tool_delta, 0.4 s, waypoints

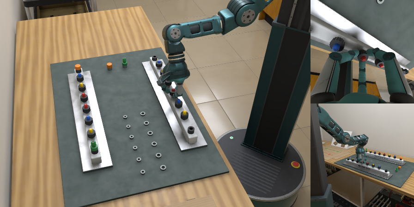R 73 861 1058, -5 98 17, -32 -18 93, 23, tips 0 -18 152, 18 10 152, -18 10 152. Base. Camera 1804, 0 66 75, 100 0 0

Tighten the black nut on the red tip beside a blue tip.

R502501500501481607486t500513494i484490491m517490491 B500500500
